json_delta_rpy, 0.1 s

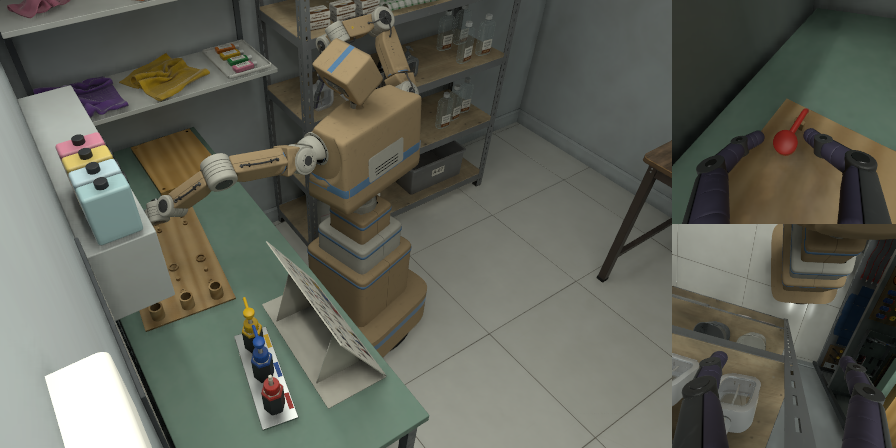R 314 -146 238, 0 0 -100, 0 100 0, 126, tips 0 -74 146, 0 74 147. L 420 753 61, 72 18 -67, 24 -97 0, 45, tips 0 31 146, 0 -31 146. Base. Camera -1083 1292 1400, 50 -53 -68, -73 -68 -1

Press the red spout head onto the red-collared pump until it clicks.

{"left": {"position": {"x": 0.2, "y": 0.0, "z": -5.0}, "grip": 0.28, "thumb": {"thumb_x": 0.0, "thumb_y": -2.5, "thumb_z": 0.0}, "index": {"index_x": 0.0, "index_y": 2.6, "index_z": 0.0}}}
